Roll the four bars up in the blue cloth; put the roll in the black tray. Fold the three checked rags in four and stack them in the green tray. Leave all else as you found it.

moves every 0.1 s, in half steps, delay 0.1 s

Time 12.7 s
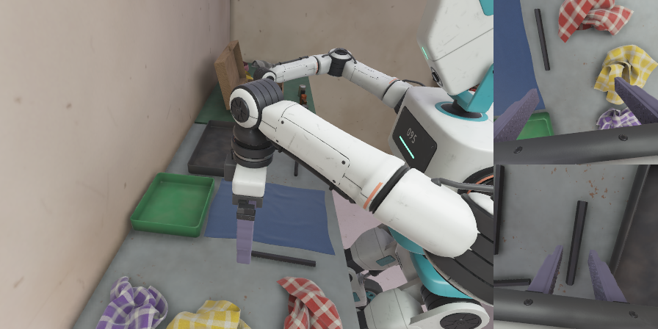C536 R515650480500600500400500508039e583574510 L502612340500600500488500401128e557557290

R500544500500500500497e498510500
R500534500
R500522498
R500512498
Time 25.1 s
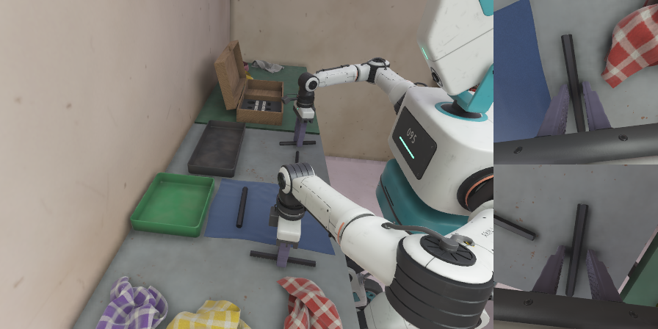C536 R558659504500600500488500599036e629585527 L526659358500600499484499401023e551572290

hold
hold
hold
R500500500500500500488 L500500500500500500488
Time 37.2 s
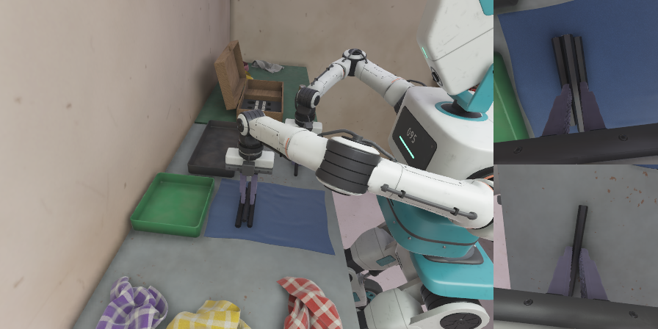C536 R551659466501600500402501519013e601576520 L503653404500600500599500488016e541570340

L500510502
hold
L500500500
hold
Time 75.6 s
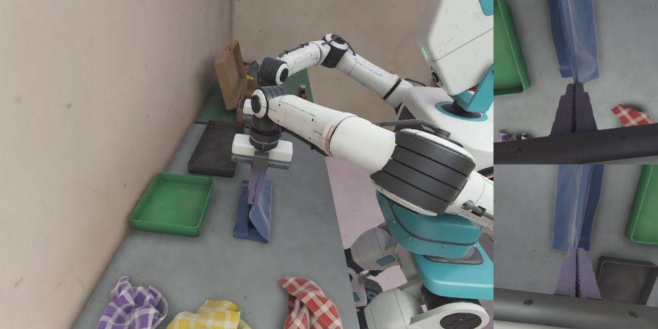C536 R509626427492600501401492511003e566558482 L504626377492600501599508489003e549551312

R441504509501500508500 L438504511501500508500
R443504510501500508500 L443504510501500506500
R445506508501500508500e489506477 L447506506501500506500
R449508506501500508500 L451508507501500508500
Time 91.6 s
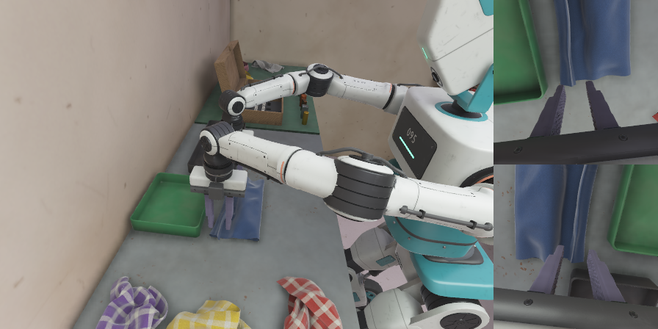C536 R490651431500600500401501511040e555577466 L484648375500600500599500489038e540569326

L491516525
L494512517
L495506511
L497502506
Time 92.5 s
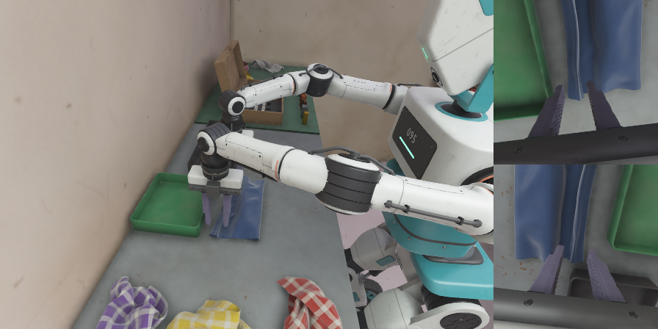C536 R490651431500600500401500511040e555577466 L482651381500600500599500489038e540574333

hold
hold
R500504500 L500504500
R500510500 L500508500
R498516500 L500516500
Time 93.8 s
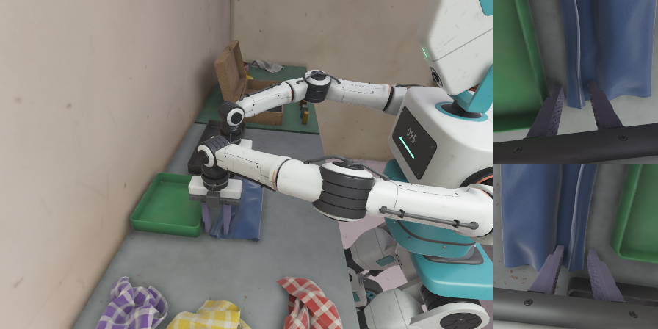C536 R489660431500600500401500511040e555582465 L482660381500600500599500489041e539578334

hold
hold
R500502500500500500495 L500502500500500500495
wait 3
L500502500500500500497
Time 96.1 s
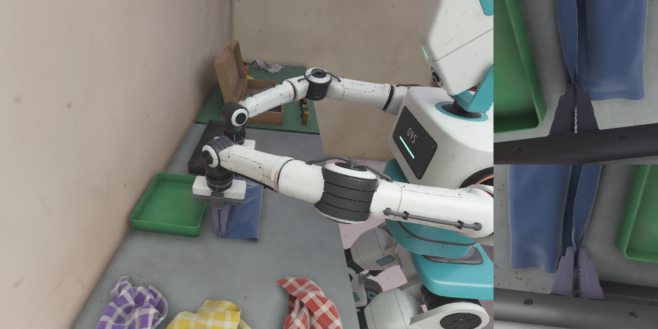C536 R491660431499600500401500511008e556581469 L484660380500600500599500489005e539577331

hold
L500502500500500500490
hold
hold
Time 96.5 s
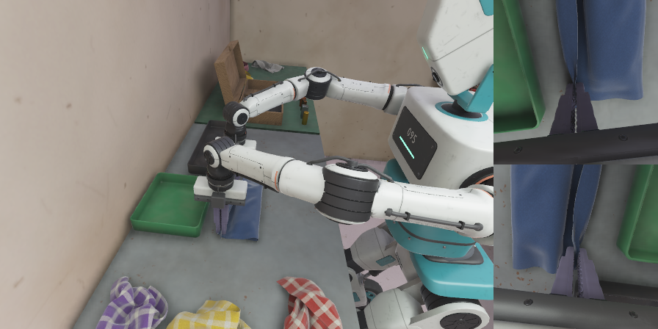C536 R492660430499600500401499511008e556581469 L485660380500600500599500489004e539576331

R502496500 L502494500
R506488501 L504486498e502484496
R508476501 L508474499e505474492
R510464499 L512464499
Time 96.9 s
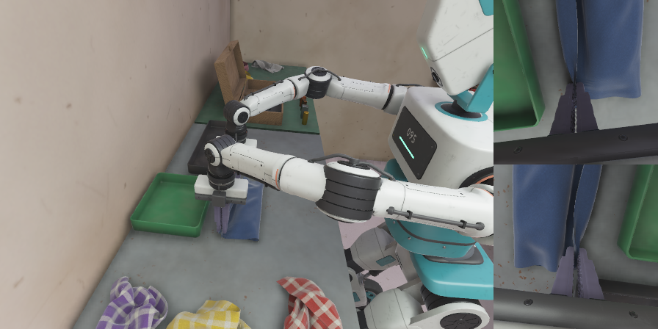C536 R492659430500600500401500511008e556580470 L485658380500600500599500489004e539575330

R512458497 L516458498
R514458498e507470509 L516454498
R516458500 L518458498
R518464500 L521462496
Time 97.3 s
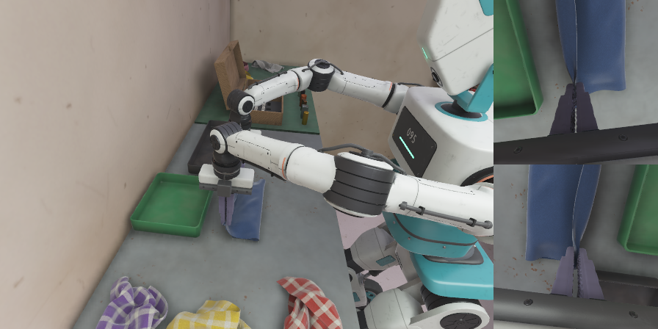C536 R495649430499600500401499511008e557575472 L489649380499600500599501489004e541569327

R523470496500500498500 L525468497
R527472497 L530472497
R535474496 L537474496
R539474494 L541472496
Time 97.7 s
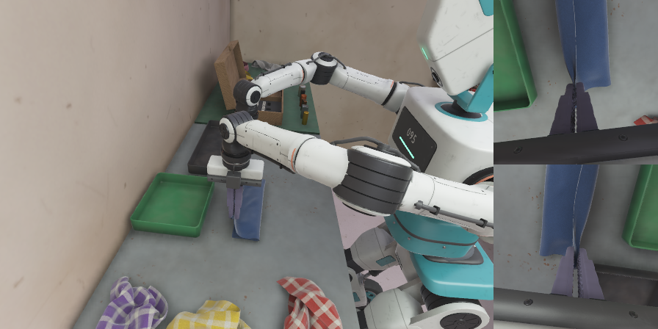C536 R501642430500600500401500511008e559570475 L495642379499600500599501489004e542563323

R543476495 L545474495
R545476495e519474524 L547476495
R547478497 L547478495
R545480497 L545478493
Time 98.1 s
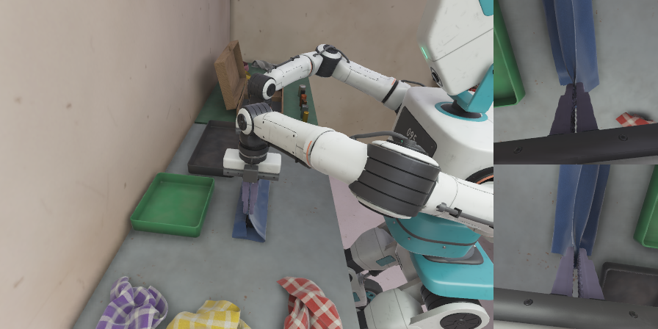C536 R510637429500600500401500511008e563566481 L505636378499600500599501489004e545558317

R539484494 L541482494
R533486496 L533486496
R524490499 L524490499e509484493
R516494500 L516492498
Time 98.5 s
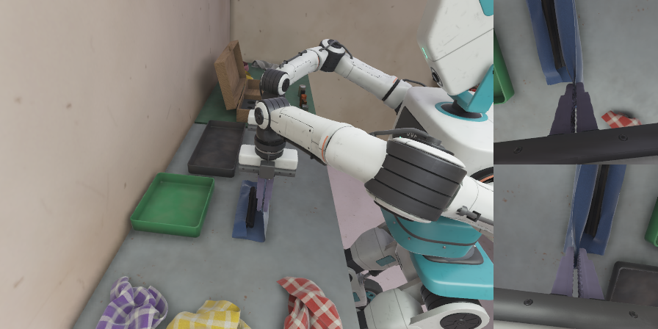C536 R518634428500600500401500511008e566563485 L513633377499600500599501489004e548554312

R508496499
hold
hold
hold
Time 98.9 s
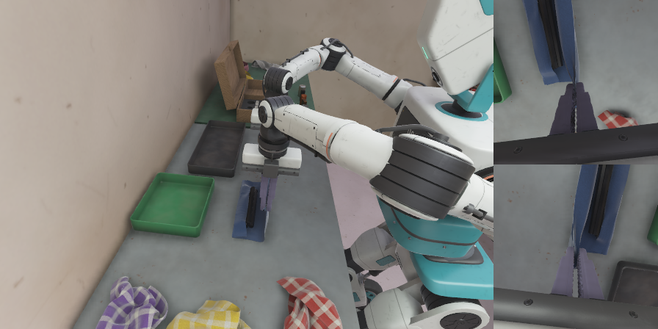C536 R520633428500600500401500511008e567562486 L514632377500600500599500489004e549552311

hold
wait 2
R492500501 L492500501
R482500502 L482500502
R468498502 L469498505
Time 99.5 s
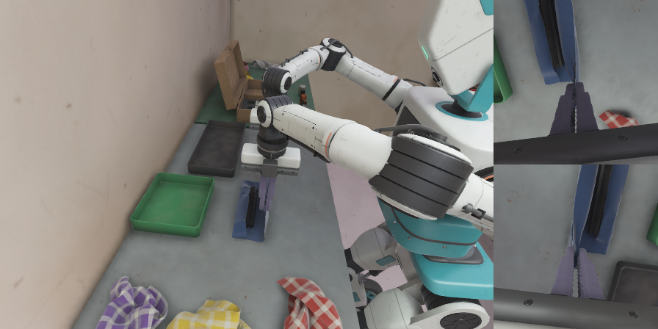C536 R519633428500600500401500511008e567562486 L513632377500600500599500489004e549552312

R457498505 L457498505
R449498506 L447498506
R445498506e484502466 L443498506
R443498506 L445498506
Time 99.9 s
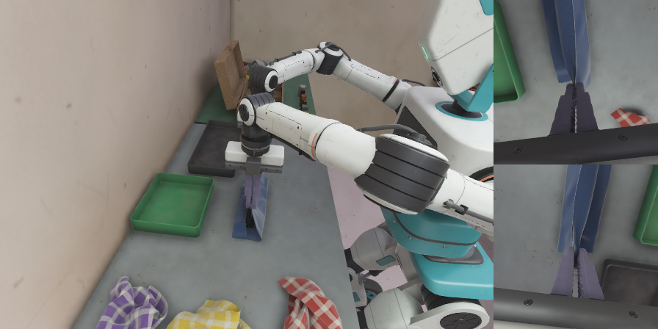C536 R509632429501600500401501511008e564564481 L503631378500600500599500489004e546555316

R445498506 L447500506
R449506506502500504500 L447508506500500504500
R451514507501500506500 L449516506499500506500
R451524505501500508500 L451526505501500508500
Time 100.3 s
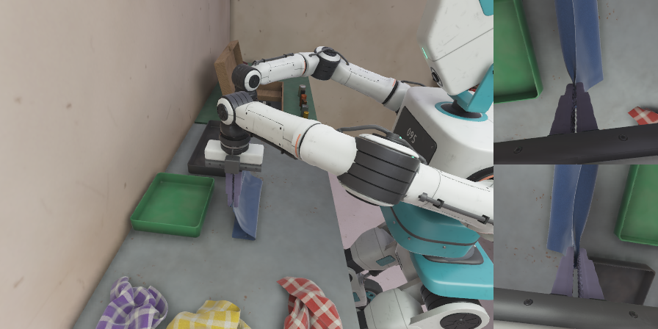C536 R497633430499600500401499511008e560566473 L492632380499600500599501489004e544559324

R451532505501500510500 L451534505501500510500
R457534505501500510500 L457538503501500510500
R465534504501500510500 L467536504501500508500
R473530503501500508500 L475530503501500508500
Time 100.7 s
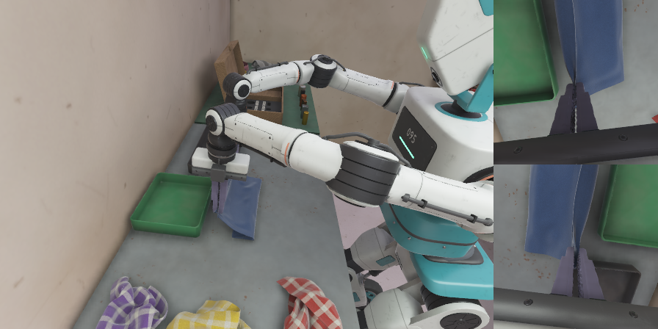C536 R488640431493600501401493511007e557571469 L482640380493600500599507489004e542565329

R482528502501500506500 L479526504501500508500
R486524502501500506500e498508500 L484526502501500506500
R488524503499500506500e498504502 L488526503502500504500
R488524503500500504500 L490522503502500504500
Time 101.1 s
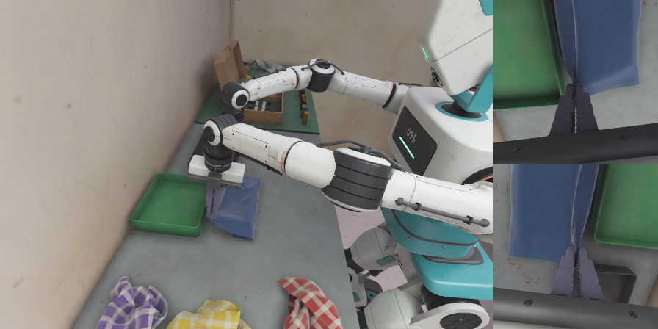C536 R484646432488599502401488511007e556574468 L478646381488599501599512489004e541568330

R492522503500500504500 L492520503500500504500
R494516501 L494516501
R496508502 L496510502500500502500
hold
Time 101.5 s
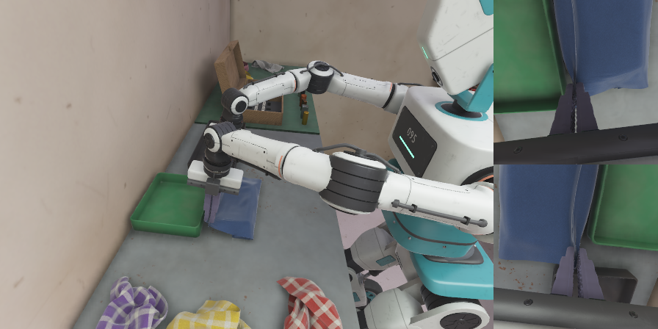C536 R482650432486599501402486511007e556575469 L476650382486599501598514489004e540571330

hold
hold
hold
R498506502 L500504500
R496512502 L502510500500500498500
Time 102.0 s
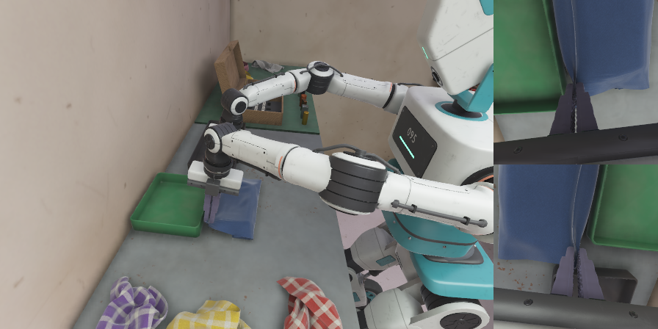C536 R482650432486599501402486511007e556576468 L476650382486599501598514489004e540571330

R496518500 L504520498500500496500
R496520500 L504524498500500496500
R500522500500500498500 L504526500498500496500
R502524500500500496500 L506524501498500496500
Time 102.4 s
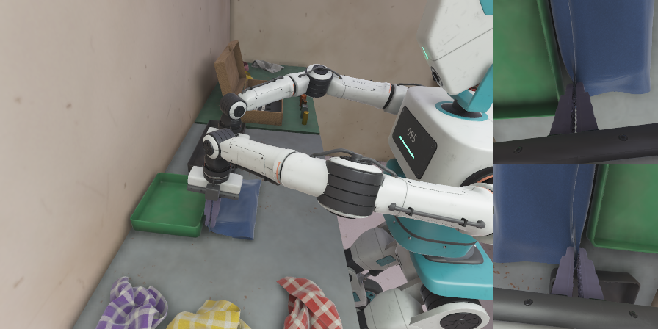C536 R481653432486599501402486511007e556578468 L477654381488599501599512489004e540573331

R504522500501500494500 L506520501
R504516498499500494500 L502514498500500498500
R504508498498500496500
R502504500
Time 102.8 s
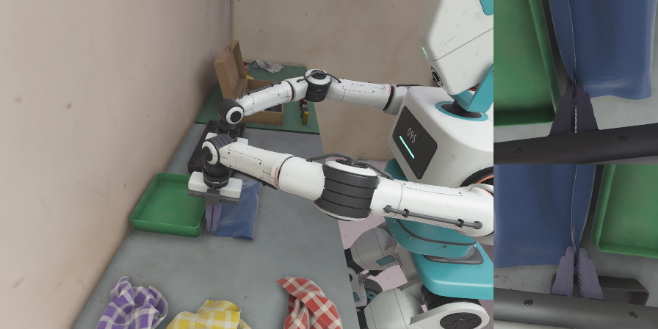C536 R482658432491600501401491511007e555581465 L478658381491600501599509489004e539576332

hold
L500500500
hold
R500500500500500500504 L500500500500500500510
L500500500500500500506
hold
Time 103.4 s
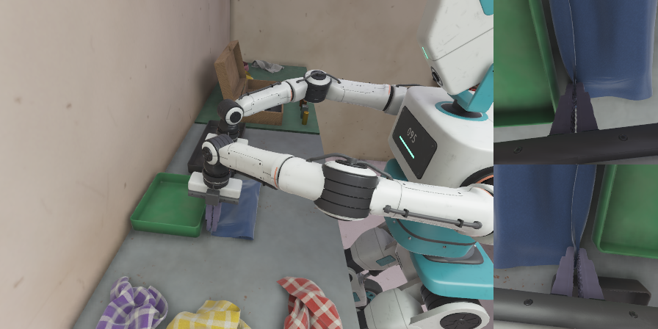C536 R482658432491600501401491511007e555581465 L478658382491600501599509489004e539576332

hold
R500500502500500500511 L502500500500500500506
hold
R500500500
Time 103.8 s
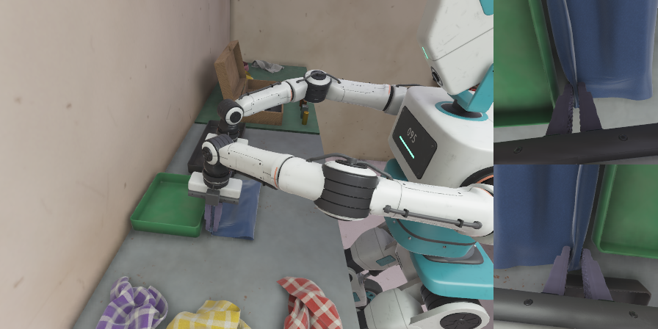C536 R482658432491600501401491511022e555581465 L478658382491600501599509489010e539576332

hold
R500496500 L500496500
R500484500 L500484500
R498470500 L500470500
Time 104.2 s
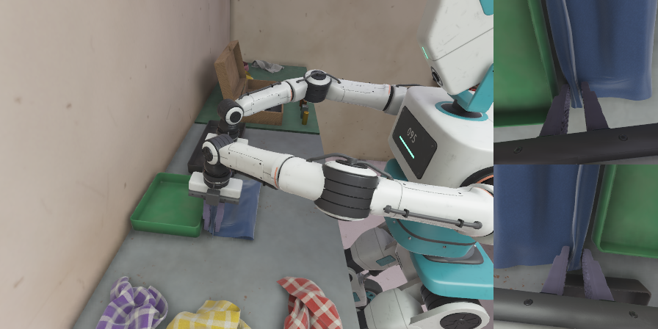C536 R482658432491600501401491511022e555581465 L478658382491600501599509489020e539576332

R500458500 L500458500e504474504
R500454500 L500454500
R500460500 L500460500
R504474498500500498510e502482496 L504474498500500498510
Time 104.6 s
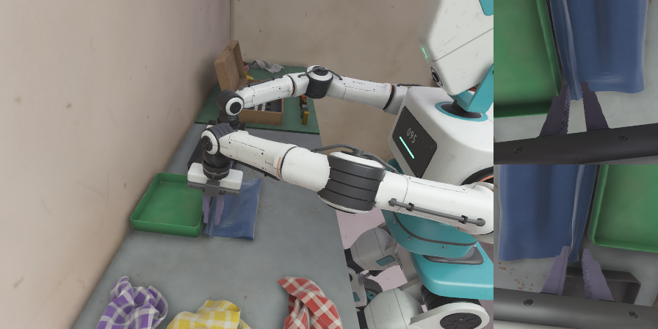C536 R482650432491600501401491511022e555578465 L478650382491600501599509488020e540571332

R510488499e502484502 L508488497
R518500500500500498520 L517500496500500498521
R530506499500500496500 L527506495498498498500
R540506498500500496531 L537506494498500496510
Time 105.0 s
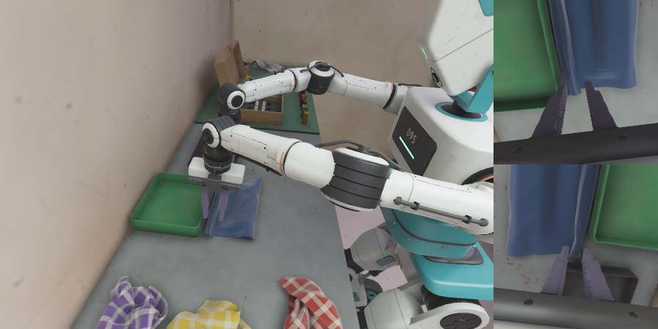C536 R484647432492600501401492511022e556575466 L480646381492600501599508489041e541569330

R549506497498500496500 L545506493501500494500
R555508498499500494510 L549508491501500494511
R555508498499500494500 L549510491499500494500
R553508498499500494510e513490530 L545508491499500494510
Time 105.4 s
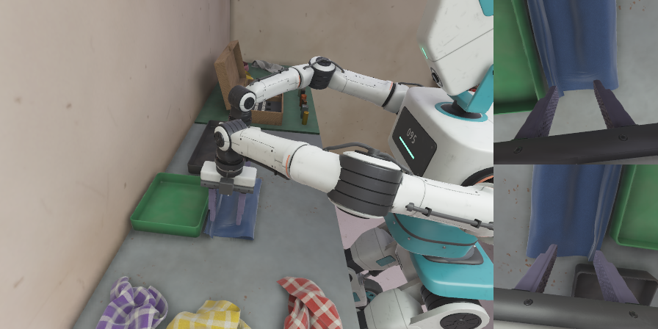C536 R494648432495600501401495511063e558573474 L489648380495600501599505489062e541566324

R548508499499500494500 L543508493499500494500
R540506498501500494511 L537506492501500494510
R528504499 L525504495
R518502498 L514502498500500498500
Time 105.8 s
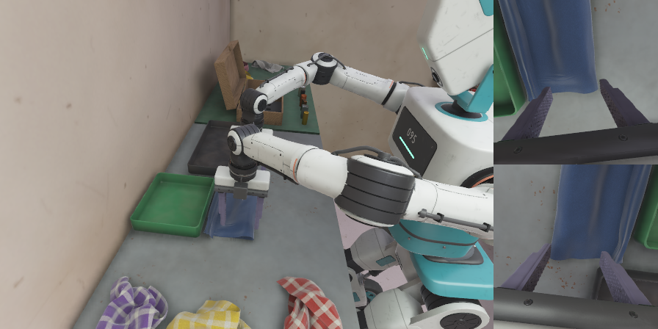C536 R504650431499600500401499511085e561572480 L499650378499600500599501489082e542565319

R508502501498500498500
hold
hold
R500500498
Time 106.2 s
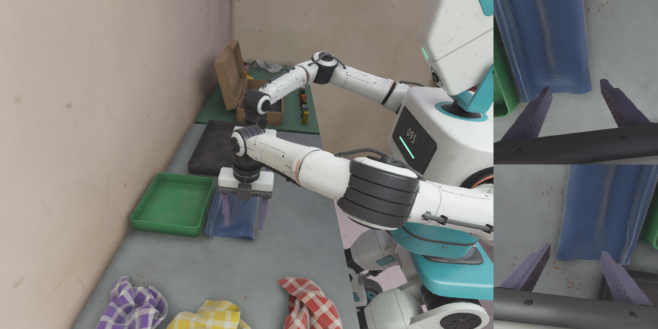C536 R507650431500600500401500511084e562572482 L500650378500600500599500489082e543565318

hold
hold
R500504500 L500504500
R500510500 L500510500
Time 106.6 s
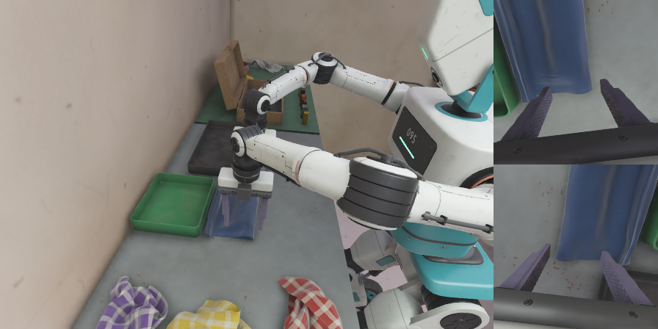C536 R507650431500600500401500511084e562572482 L500650378500600500599500489082e543565318

R500516500 L500518500
R502522500 L500524500
R502528500 L500526500
R500528500 L500528500
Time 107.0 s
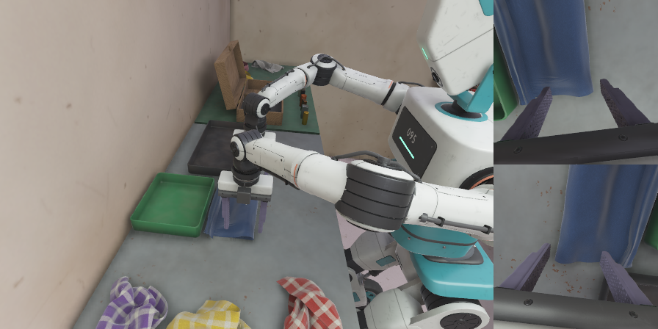C536 R507653431500600500401500511084e561573482 L500653378500600500599500489082e542566318

R500524500 L500524500e497504506
R500520500 L500520500
R500514500 L500514500
R500510500 L500510500
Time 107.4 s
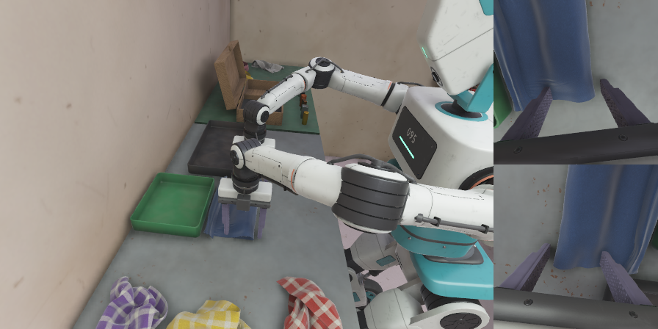C536 R507659431500600500401500511084e561576482 L500658378500600500599500489082e541568319

L500504500
hold
R500502500
hold
R500502500500500500490 L500502500500500500491
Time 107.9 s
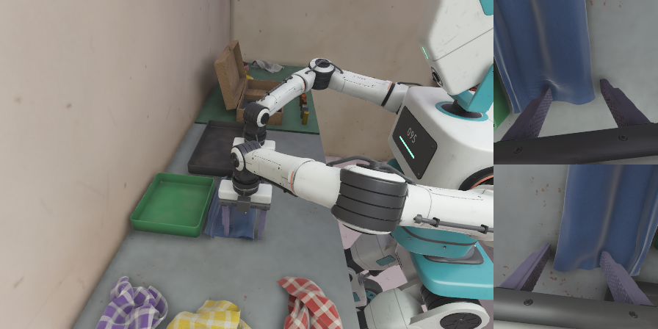C536 R507660431500600500401500511084e561577482 L500660378500600500599500489082e541568319

hold
hold
hold
R502502500500500498491 L502500500500500498492
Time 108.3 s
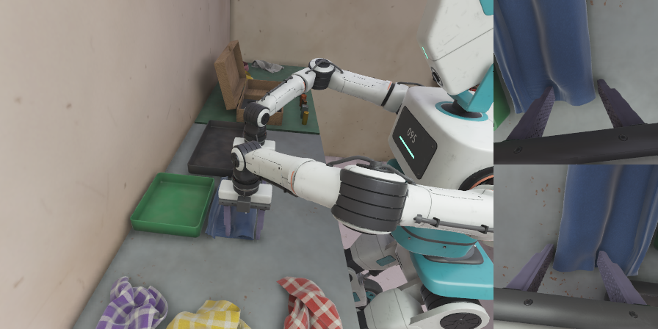C536 R507660431499600500401499511075e561577482 L500660378499600500599501489073e541568319

hold
R500502498 L500502500
R500502498500500500490 L500502500500500500491
L500502502
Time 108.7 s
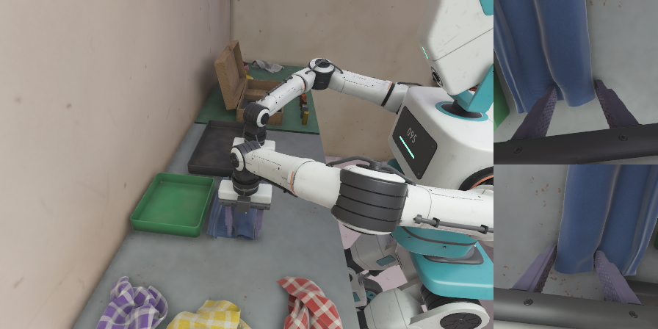C536 R507660431500600500401500511057e561577481 L500660378500600500599500489057e541569319

R500502500 L500502502500500500497
hold
hold
R500502500500500498490 L500502500500500500490
